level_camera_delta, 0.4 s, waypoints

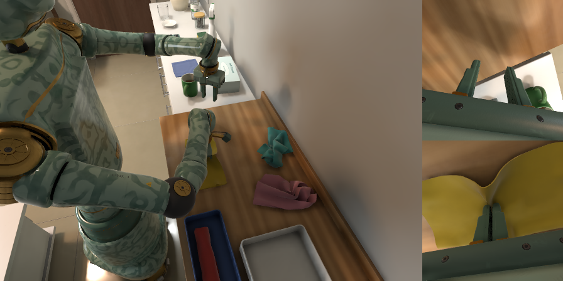R -36 747 534, 0 100 0, 20 0 -98, 2. L -13 625 760, 0 100 0, -89 -1 45, 39. Base. Camera 767, -1 77 64, 100 1 0

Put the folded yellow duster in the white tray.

R502404497499501500499 L497493503487478501500 B500500500
